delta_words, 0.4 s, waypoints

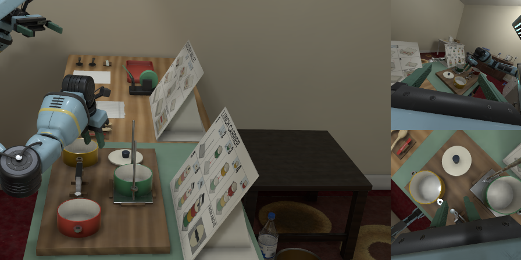R -242 742 1534, 16 93 34, 91 0 -41, 38. L -479 532 1944, 75 7 -66, -66 -5 -75, 110. Base. Camera 883, 3 41 91, 100 -8 0

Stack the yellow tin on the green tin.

R left 103 down 21 away 120 tipnear 3 cw 2 tipleft 1 L right 0 B500500500
